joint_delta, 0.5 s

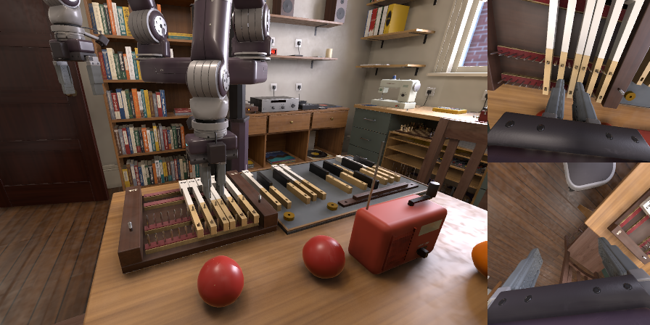R joints 6 18 14 128 0 20 -6, 347 -221 296, 0 0 -100, 0 100 0, 94. L joints 3 49 37 76 0 18 36, 459 211 107, 0 0 -100, -63 78 0, 18. Torso joints 822. Base. Camera 861 391 341, -90 -25 -36, -27 96 1

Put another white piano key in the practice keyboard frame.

R500500500500499500501500 L661407583635472379366500 B500500500
